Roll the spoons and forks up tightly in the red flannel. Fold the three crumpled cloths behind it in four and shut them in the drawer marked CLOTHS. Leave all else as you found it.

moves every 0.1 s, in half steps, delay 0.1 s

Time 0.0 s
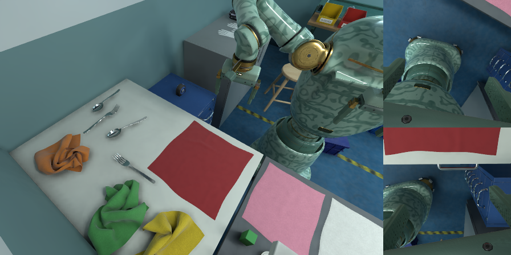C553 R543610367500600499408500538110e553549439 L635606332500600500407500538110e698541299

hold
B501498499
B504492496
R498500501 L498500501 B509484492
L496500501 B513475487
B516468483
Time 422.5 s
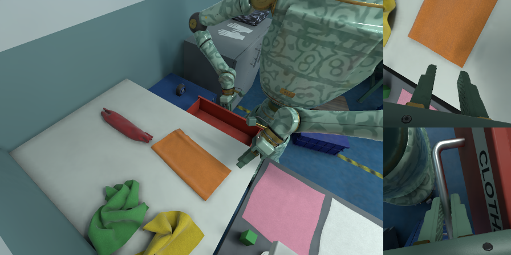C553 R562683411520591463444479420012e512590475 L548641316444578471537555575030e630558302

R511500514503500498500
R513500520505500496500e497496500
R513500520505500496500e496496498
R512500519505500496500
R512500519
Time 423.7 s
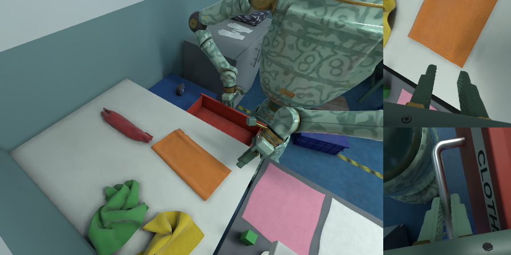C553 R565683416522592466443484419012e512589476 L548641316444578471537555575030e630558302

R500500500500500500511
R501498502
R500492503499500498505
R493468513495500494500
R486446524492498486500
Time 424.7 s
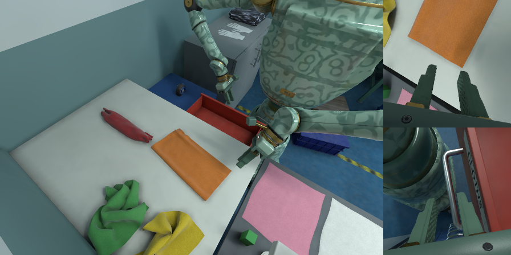C553 R562667422544583465443495418028e506571481 L548641316444578471537555575030e630558302

R485456491516496478500
R478448482525496480504e485472484
R467448465532500485500
R458454449532506493500
R456464443526518500500
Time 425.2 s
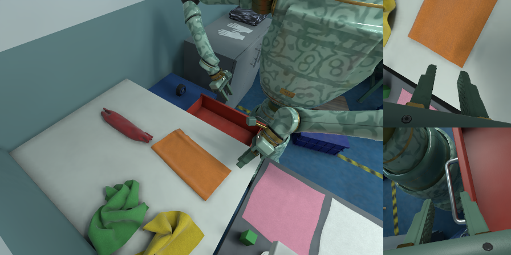C553 R555655416557580482445521419036e502563478 L548641316444578471537555575030e630558302

R459470443516528508505
R463476445513534513500
R467478447509534515500
R468482446509534515500
R468484446509534515504
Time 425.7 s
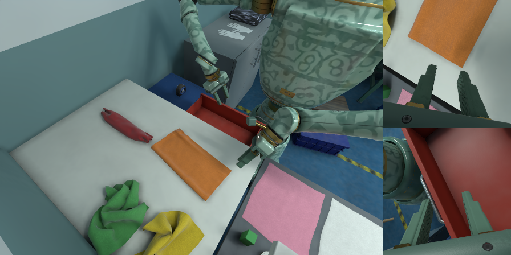C553 R545648402545587480424525440041e499561472 L548641316444578471537555575030e630558302

R470486448510534513500e487494460
R468486446510534513500e486494455
R468486446510534513500
R468488446513534513503
R468488446511534511500
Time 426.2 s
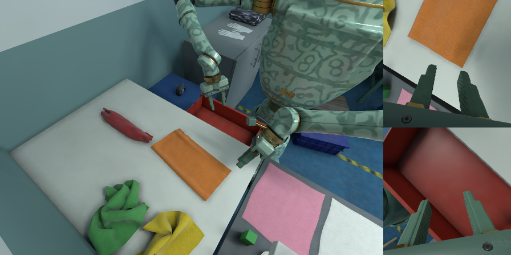C553 R536644387527593477407520469048e496561462 L548641316444578471537555575030e630558302

R470488445513534510500
R470488445513534510500
R471488446513534510503
R471488444513534510500
R470490442513534507500
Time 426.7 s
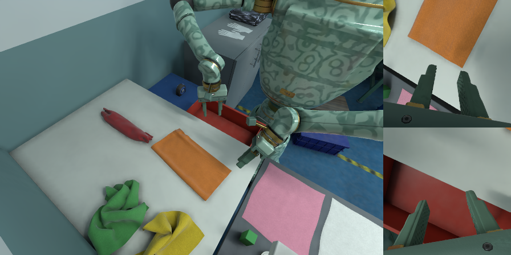C553 R528641373512598482401513502051e494559445 L548641316444578471537555575030e630558302

R468490439513534507500
R465492436512536506500
R464496431511536507500
R461500427509536505500e520492418
R458508423510534503500
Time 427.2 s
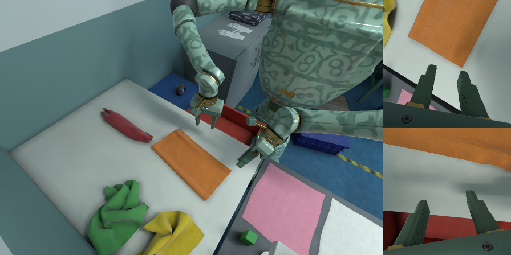C553 R520640355503600492406506535051e495557426 L548641316444578471537555575030e630558302

R459516421507534502500
R459524421507532502500
R459526421504530502500
R464526431504526502500
R469522443501522502500
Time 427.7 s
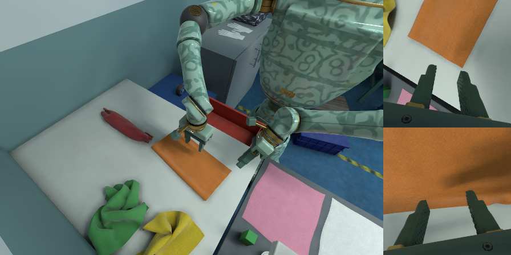C553 R509645334501600499421502561051e505561404 L548641316444578471537555575030e630558302

R477518457500514503500
R484514472500510503500
R492508486
hold
hold
